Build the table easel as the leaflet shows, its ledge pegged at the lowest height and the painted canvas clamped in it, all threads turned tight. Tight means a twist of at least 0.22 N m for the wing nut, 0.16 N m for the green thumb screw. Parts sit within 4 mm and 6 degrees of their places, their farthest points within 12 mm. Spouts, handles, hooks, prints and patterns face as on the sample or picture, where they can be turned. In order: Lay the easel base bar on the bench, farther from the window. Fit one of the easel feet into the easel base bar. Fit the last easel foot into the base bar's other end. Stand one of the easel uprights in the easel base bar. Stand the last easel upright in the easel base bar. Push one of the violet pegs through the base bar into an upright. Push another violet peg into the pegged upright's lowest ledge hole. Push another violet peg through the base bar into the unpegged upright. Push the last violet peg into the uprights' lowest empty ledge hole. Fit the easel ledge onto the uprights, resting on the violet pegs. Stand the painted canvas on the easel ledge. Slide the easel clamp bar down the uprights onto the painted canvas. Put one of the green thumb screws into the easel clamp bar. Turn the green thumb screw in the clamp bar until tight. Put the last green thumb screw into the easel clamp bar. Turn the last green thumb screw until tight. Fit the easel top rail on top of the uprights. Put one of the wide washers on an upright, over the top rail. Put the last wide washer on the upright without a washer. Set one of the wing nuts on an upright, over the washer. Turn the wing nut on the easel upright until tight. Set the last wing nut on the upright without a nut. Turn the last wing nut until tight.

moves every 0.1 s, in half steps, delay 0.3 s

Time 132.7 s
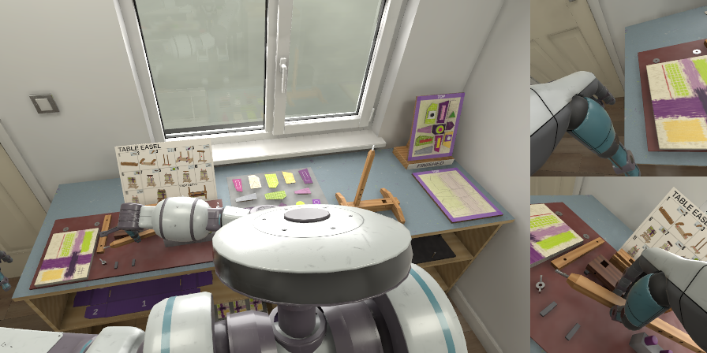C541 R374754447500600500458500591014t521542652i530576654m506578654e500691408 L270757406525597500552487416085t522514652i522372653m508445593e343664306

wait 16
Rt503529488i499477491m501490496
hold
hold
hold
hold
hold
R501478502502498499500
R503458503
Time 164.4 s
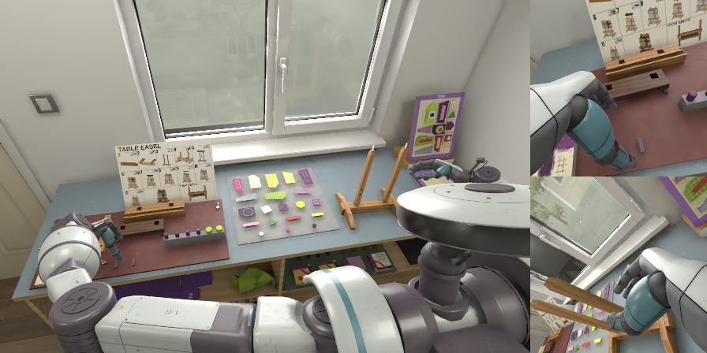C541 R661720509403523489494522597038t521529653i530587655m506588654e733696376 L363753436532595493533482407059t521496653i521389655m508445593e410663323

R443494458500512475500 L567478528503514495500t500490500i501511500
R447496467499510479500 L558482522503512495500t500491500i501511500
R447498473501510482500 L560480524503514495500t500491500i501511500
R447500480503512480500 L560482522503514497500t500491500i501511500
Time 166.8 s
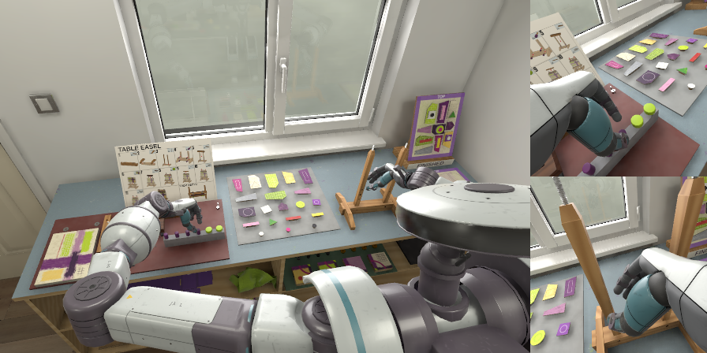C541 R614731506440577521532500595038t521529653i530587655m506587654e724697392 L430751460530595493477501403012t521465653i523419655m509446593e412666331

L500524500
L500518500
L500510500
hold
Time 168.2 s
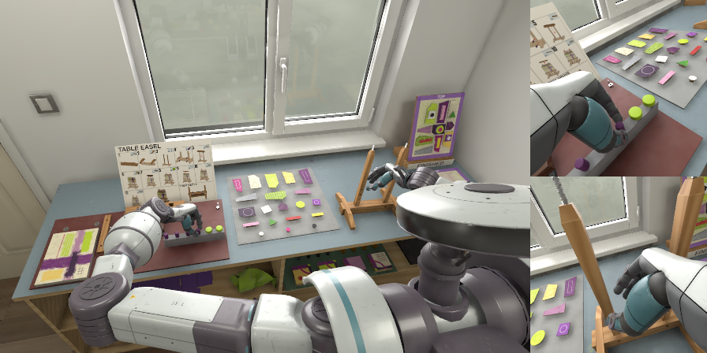C541 R614731506440577521532500595038t521529653i530587655m506587654e724697392 L430759460530595493476501403004t522459653i524424655m509446593e412670333

Lt501488496i502511496m500501496
Li502511496
Lt501488496i502512496m500500496
Lm500500496
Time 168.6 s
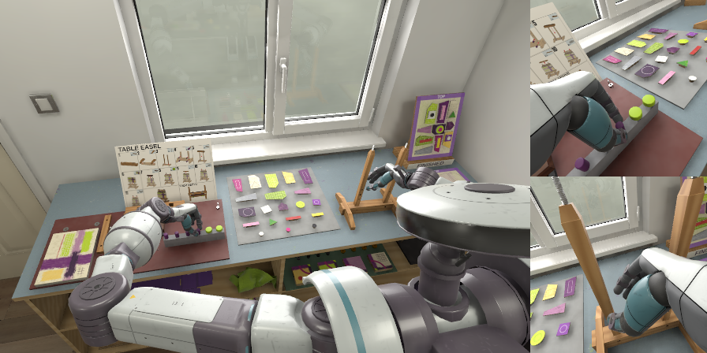C541 R614731506440577521532500595038t521529653i530587655m506587654e724697392 L430759460530595493476501403002t522457653i524425655m509446591e412670333

Lm500500496
Lm500500496
L500498500
L500484500m500500496
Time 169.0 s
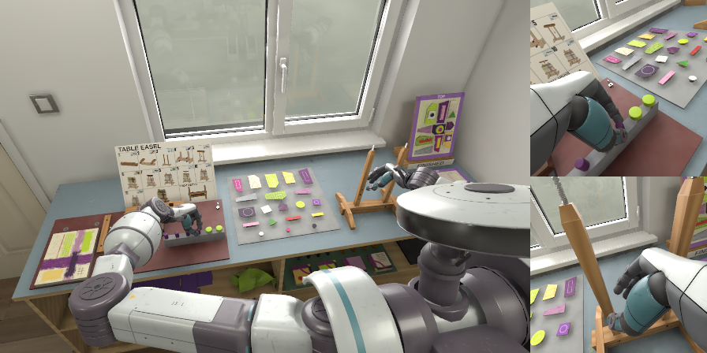C541 R614731506440577521532500595038t521529653i530587655m506587654e724697392 L430759460530595493476501403000t522456653i524426654m509446587e412670333

L500468500
L500452500m500499497
L502446501
L499450502e496476493
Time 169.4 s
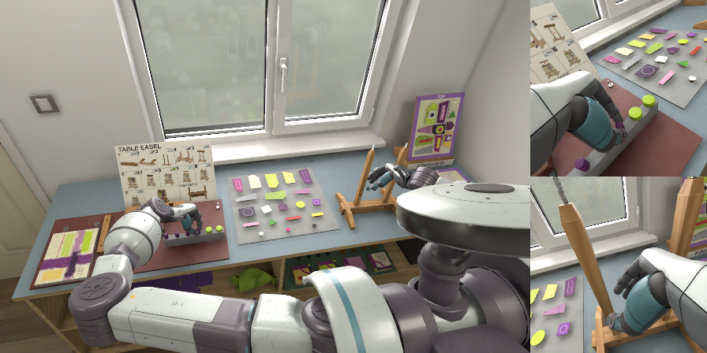C541 R614731506440577521532500595038t521529653i530587655m506587654e724697392 L430758460530595493476501403000t522456653i524426654m509446583e412669332

L500464500m500499499
L500478500
hold
hold
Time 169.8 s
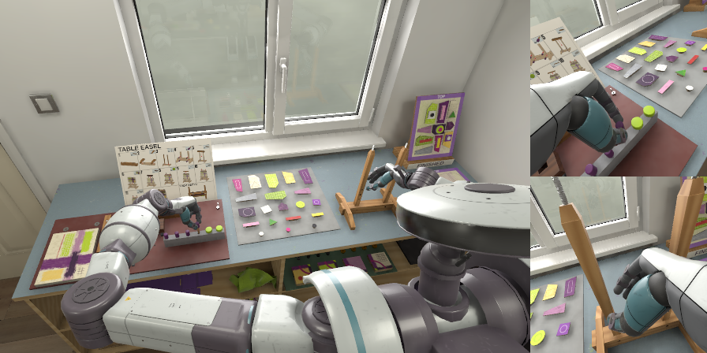C541 R614731506440577521532500595038t521529653i530587655m506587654e724696392 L430747460530595493476501403001t522456653i524426654m509445580e411664330

hold
R498504501500496500500 L517488505503504505500
R495508503500492500500 L538472506508508510500
R493510504500488500500 L564454509512512516500
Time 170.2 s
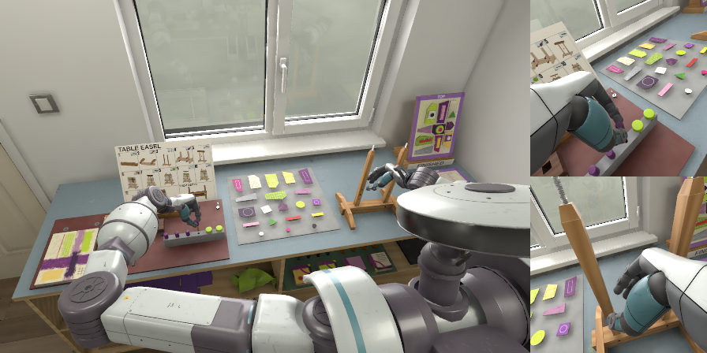C541 R614731506440577521532500595038t521529653i530587655m506587654e724697392 L430745460530595493476501403001t522456653i524426654m509444579e411664330

R493510502500486500500 L583446508516514519500
R493510504499484502500 L599444508519516522500
R493510504499484502500 L606450506519518524500e498478499
R493512504500484500500 L611458503519518524500
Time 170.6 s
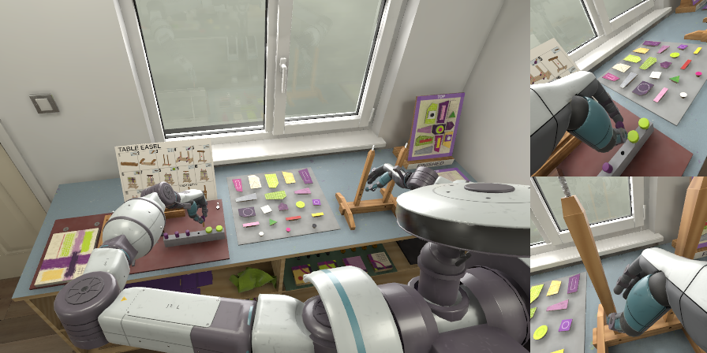C541 R612733506439578516525500597038t521529653i530587655m506587654e724696393 L442737461520598499468505405001t522456653i524426654m509444579e410661328

R492510506500486500500 L614466499517518523500
R492512506500486500500 L617478496517518523500
R491512504500486500500 L617480496517518521500
R491510504500486500500e499490512 L618486492515518521500e508504539
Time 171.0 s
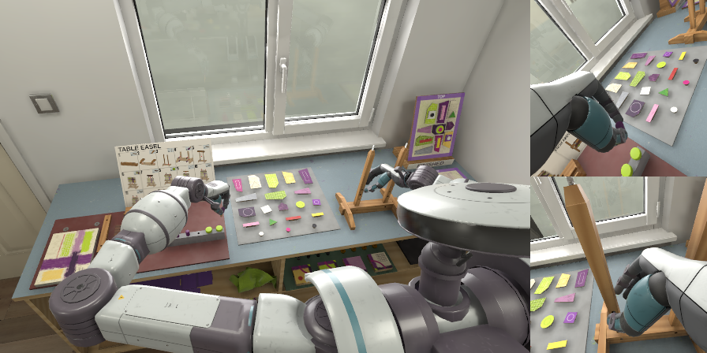C541 R610735507437577509514500599038t521529653i530587655m506587654e723695394 L464728462503599510455510411001t522456653i524426654m509444579e410658329

R492510506500486500500 L619492490515516523500e510506548
R492510506500484500500 L619498490517516523500e514514556
R493512504500484500500 L620504491515518521500
R493510504502488501500 L619508490515518521500
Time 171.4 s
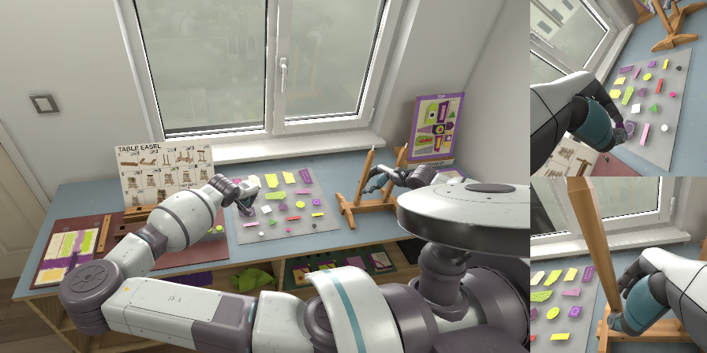C541 R609737507437577503505500600038t521529653i530587655m506587654e723694396 L484725462491597520444512418001t522456653i524426654m509444579e411659334

R495506505501490502500t500501500i500498500m500499500 L617512490515516523500
R496504501t500504500i500495500m500495500 L617516488515516523500e541534587
R499500502500498500500i500495500 L619518490515518523500e546534591
R502500501t500504500i500495500m500495500 L617522490515518523500e554540593
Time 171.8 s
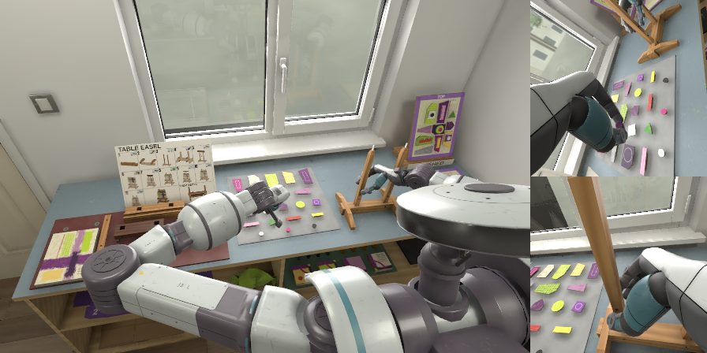C541 R607739508437577497494499600038t521529653i530587655m506587654e721693399 L509726460479592533433511427001t522456653i524426654m509444579e415663347

Rt500503500i500495500m500495500 L615528489513516522500e562546595
Rt500503500i500495500m500495500 L614530491513516522500e570546595
Rt500503500i500495500m500495500 L614530493513518522500e577546593
Rt500504500i500495500m500495500 L614536493515518523500e584546589
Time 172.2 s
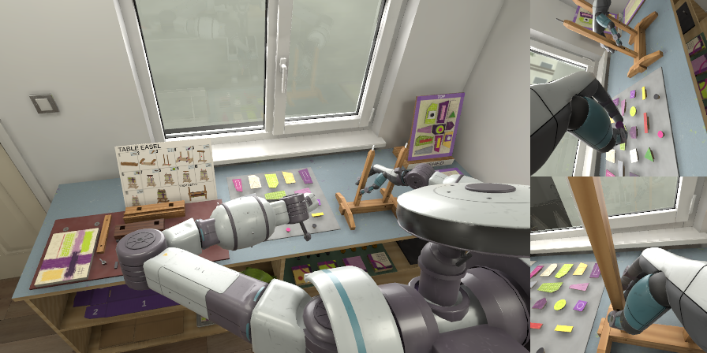C541 R607740508436577496492499600027t522533653i530580655m506581654e721693399 L535730458468583546423505437001t522456653i524426654m509444579e427674370

Rt500504500i500494500m500495500 L611540495515518523500e591546586
Rt500504500i500499500m500501500 L610540498515518523500e596540582
Rt500505499i500496499m500498499 L608546500513520522500e600540574
R501504498t501517495i500488495m500493497 L607546504515520523500e602534567
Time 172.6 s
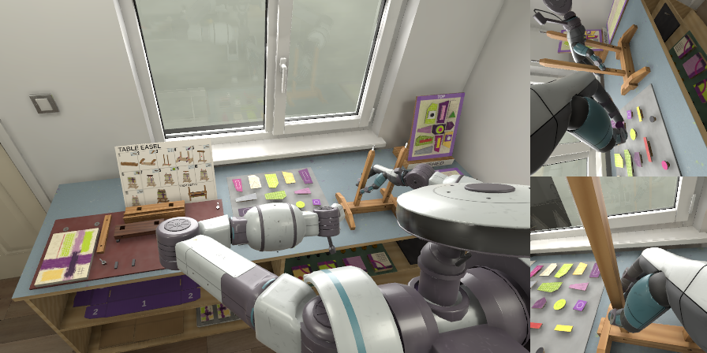C541 R607739508436577496493499600019t522537653i530575655m506577655e721693399 L556736458463573557416499446001t522456653i524426654m509444579e440681385

R500508500t503529489i499479491m500488495 L606552506514520524500e604534561
R500508500t504532487i499477490m500487494 L603556511514522524500e603528555
Rt504532487i499477491 L599562516514524526500e601524548
R501506498498500499500m501488495 L590564526514524526500e596518542
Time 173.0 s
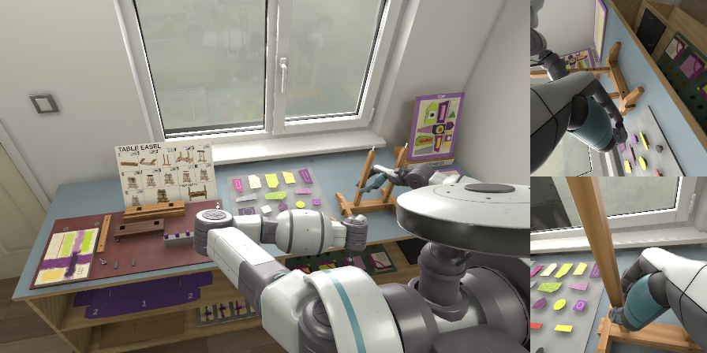C541 R607740508436577496492499600015t522539653i530573654m506575654e721693399 L581746459460558570410488459001t522456653i524426654m509444579e466691404

L584564535514524526500e590512536
L571568546514526526500e579508529
L560564555514526524500e569502522
L539558564513524522500e551496518
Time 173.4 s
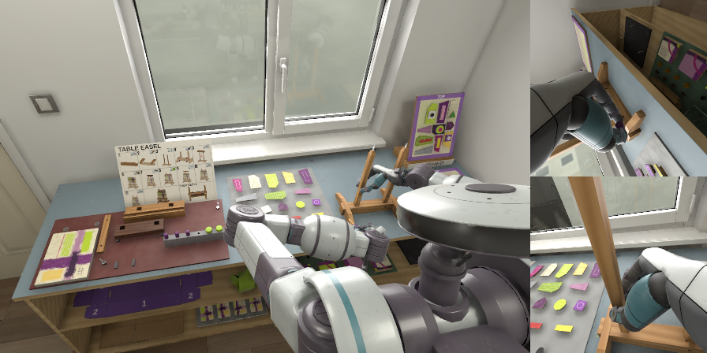C541 R607740508436577496492499600014t521540652i528573654m505575654e721693399 L598757463461545581408475470001t522456653i524426654m509444579e482694411

L523546570510520517500e535490516
L505528566504512509500e516488510
L497512551499506502500t502488497e505488505
L492502531
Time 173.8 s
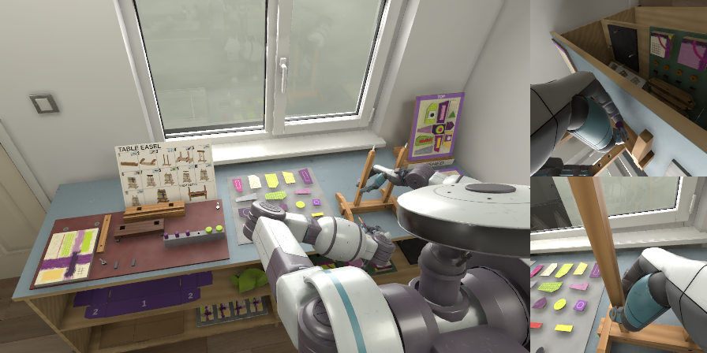C541 R607740508436577496492499600014t521540652i528573655m506575654e721693399 L610769477470528591410460483001t522456653i524426654m509444579e500695417

hold
hold
hold
L500496506
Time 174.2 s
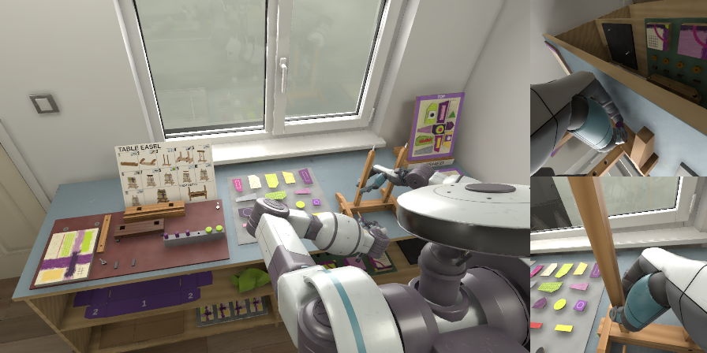C541 R607740508436577496492499600014t521540652i528573654m506575654e721693399 L610771484472528592410459485001t522456653i524426654m509444579e501694418

L499492510
L499494510
L498498508
L498500508
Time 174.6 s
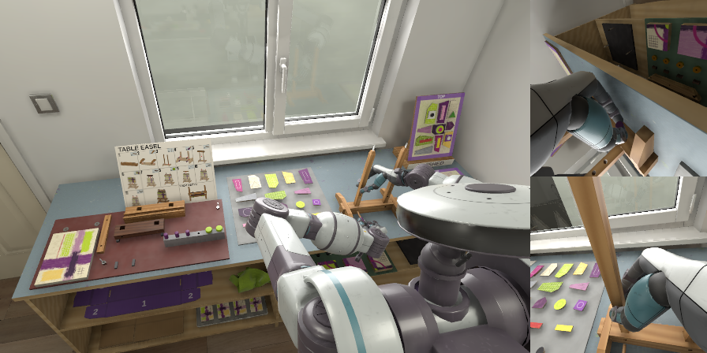C541 R607740508436577496492499600014t521540652i528573655m506575654e721693399 L610770485472528592410460485001t522456653i524426654m509444579e500693418

L497500510
L497502510
L498500508
hold
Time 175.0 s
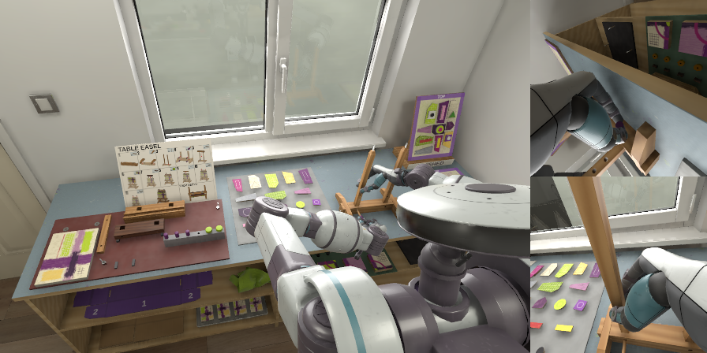C541 R607740508436577496492499600014t521540652i528573654m506575654e721693399 L609770486472528592410460485001t522456653i524426654m509444579e500693418

L501500502
hold
hold
Rt503531488m500489496 L499502502t503485495i502515495
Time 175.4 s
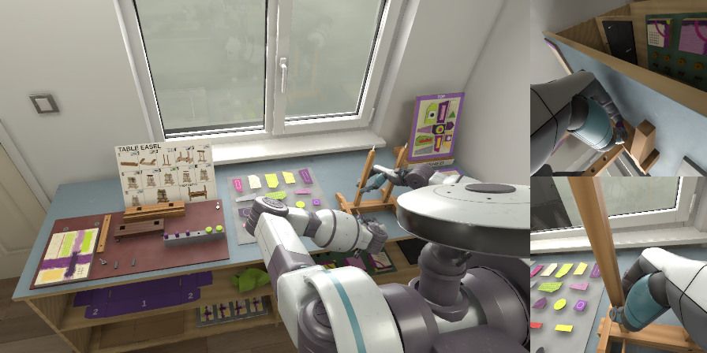C541 R607740508436577496492499600014t521540652i528573654m506575654e721693399 L609770487472528592410460485001t522456653i524426654m509444579e500692418

Rt503530489i501478491 L499502504501500502500t504476491i504524491m500500501
Lt504472489i505527489
Rt503529489 L501502504502498501500i504528489m500500499
Ri501479492m501490496 Li499528488m500500499
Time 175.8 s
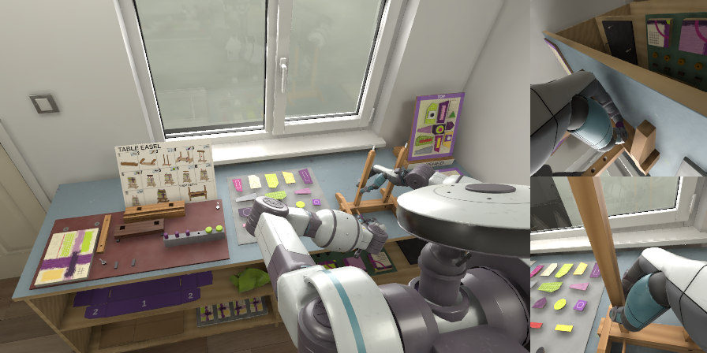C541 R607740508436577496492499600014t521540652i528573654m505575654e721693399 L609770488472528592410459485001t522456653i525426654m509444579e500693418

Rt503528490 L501502504t503483493i493513494
R502508501 L498500508499498502500i495513493
R502510501i499480492 L497502510t505511505i495491504m500502514
Lt506507505i496494504
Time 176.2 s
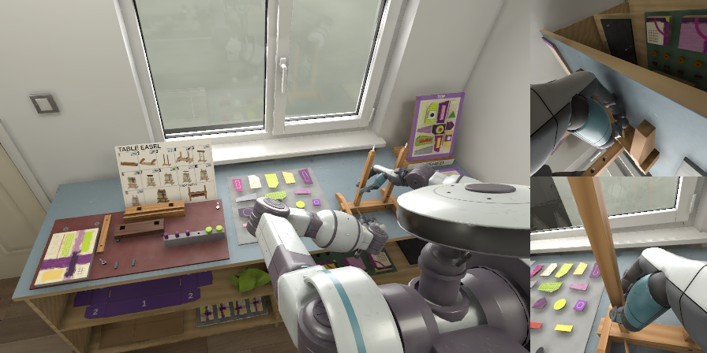C541 R607740508436577496492499600014t521540653i529573655m505575654e721693399 L609770488471527592410459484000t517442648i531439651m509444579e501693418

hold
R499502502500500500500 Lt505500502i500502501
Lt503491497i502511496m500499499
R500502500 Lt503479492i504523491m500500496
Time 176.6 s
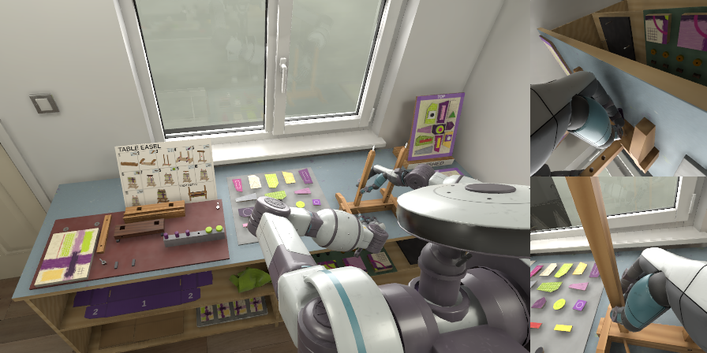C541 R607740508436577496492499600013t520540652i530573655m505574654e721693399 L609770489470527592411458483000t518450652i524432655m509446591e501693419

Lt505469486i506531485
Lt505471487i506529486m500500496
Lt505473488i506527487m500500496
Rt506528490 L499490498t504481492i504519492m500500496
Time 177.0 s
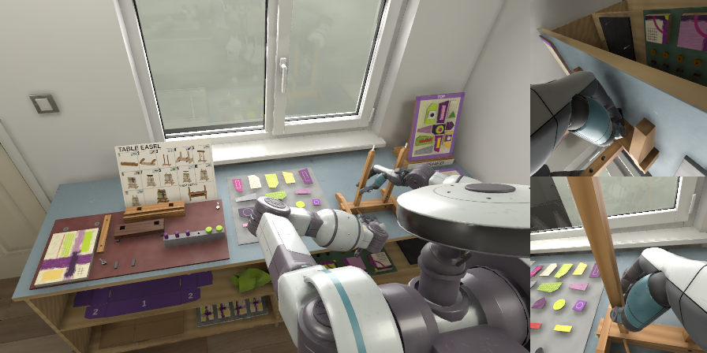C541 R607740508436577496492499600013t519540652i530573655m505574654e721693399 L609770489470527591411458483000t520448653i525435655m509446590e501693419

L495478495t503487494i504513494m500500496
L498478493501496496500t502493495i502508496m500500499
L503488497502492492500t499507499i496496500m500500504
L509498498503488490500t498519500i495483501m500500508
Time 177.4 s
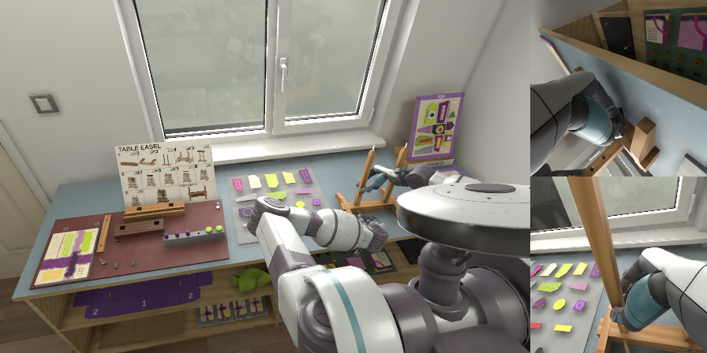C541 R607740508436577496492499600013t520540652i530573655m505574654e721693399 L609769489470527592411458483000t521447652i529435655m509446585e501693419

L510500501503488490500t499521501i496479502m500500508
L511504499503488490500t500516501i497484501
L510502501503488490500t501506501i498494500
L512502501503488490500
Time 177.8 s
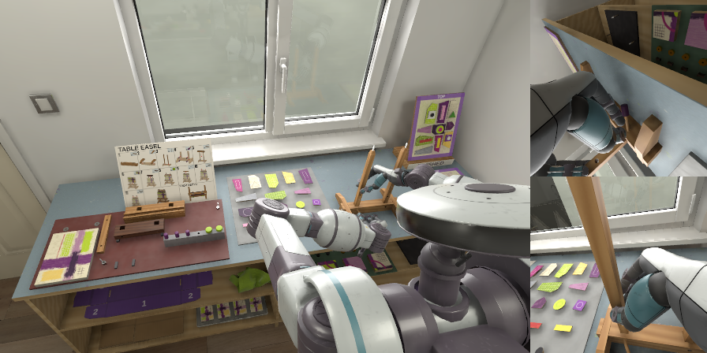C541 R607740508436577496492499600013t520540652i530573655m505574654e721693399 L609767488465528590410464476009t520462652i526421656m509446591e502695418

L511502499505488491500t500499501
L511502499505488491500i499501499e520518495
Rt507528490 L510502501503488490500t500499500
L510502501503488490500
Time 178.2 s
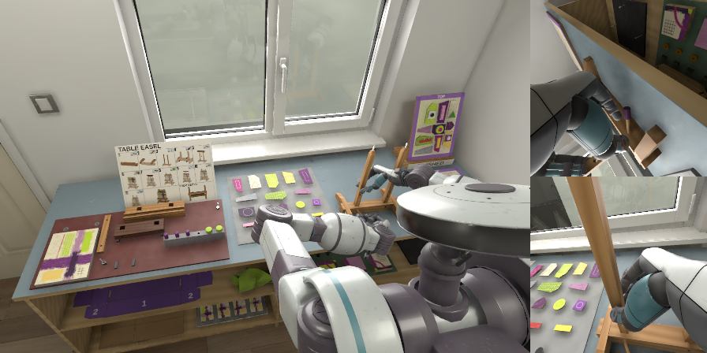C541 R607740508436577496492499600013t520540652i530573655m505574654e721693399 L611767488459529587410471468018t521469653i524415656m509446593e505701416

L510504501503488488500
L510502501503488490500t501499500
L508502500503488490500
L510500501505488491500t500499500
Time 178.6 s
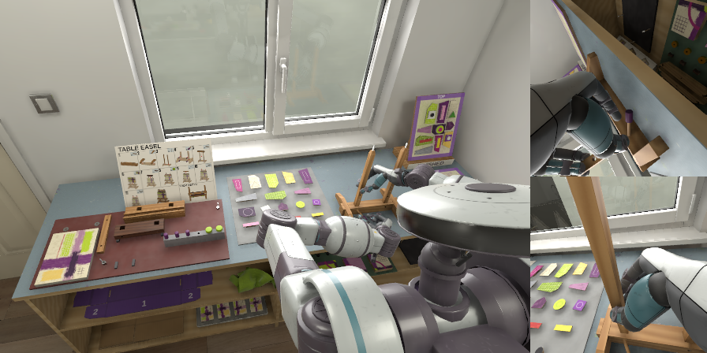C541 R607740508436577496492499600013t520540653i530573655m505574654e721693399 L613767488454530584411478459016t521468653i523417655m509446593e509704415

L510504501505488491500
L510502501503488490500
L508500500503488490500
L510502501503488490500
